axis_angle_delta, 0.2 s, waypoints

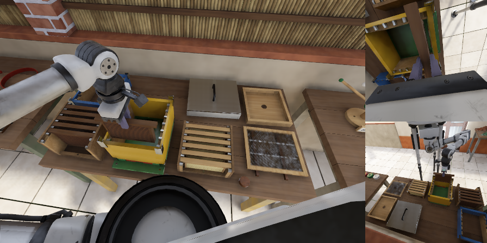R 581 80 281, 1 2 -100, -93 38 0, 20. Base. Head -15 54. Camera 240 -19 709, 56 -15 -81, -26 -97 0

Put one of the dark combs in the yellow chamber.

position: 0.1 0.1 -5.3; rotation: 0.86 -0.51 -0.07 1.0; gripper: 0.0
base: 0.0 0.0 0.0
